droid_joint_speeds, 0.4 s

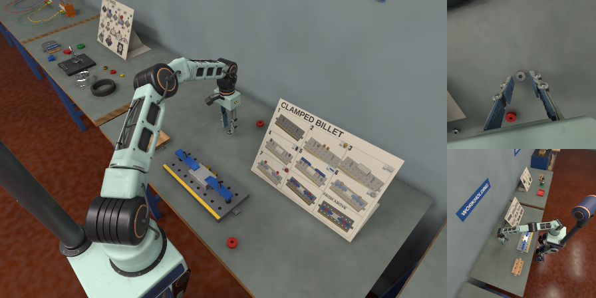R joints -40 65 -31 59 32 64 10, 616 284 39, 0 1 -100, 0 100 1, 42. Torso joints 408. Base. Camera 13 -418 869, 43 54 -73, 73 -68 -7

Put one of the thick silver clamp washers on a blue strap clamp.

[0.00, 0.01, 0.01, 0.03, 0.00, -0.04, -0.01, 0.70, 0.000, 0.000, 0.000, 0.000]
